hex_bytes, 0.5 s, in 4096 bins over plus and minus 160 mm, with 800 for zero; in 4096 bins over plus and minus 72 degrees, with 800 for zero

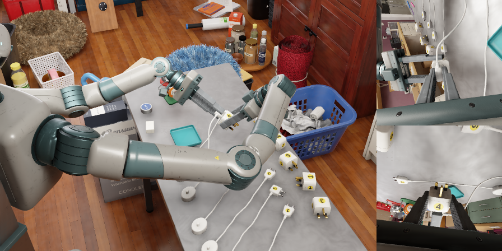R 113 1052 1252, -62 73 29, -46 -4 -89, 49. L 83 1029 1268, 77 48 -41, -44 88 19, 16. Camera 1151, -2 65 76, 100 2 0

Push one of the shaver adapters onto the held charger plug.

8808017DB80080B803B647FA7FF751800800800FFC
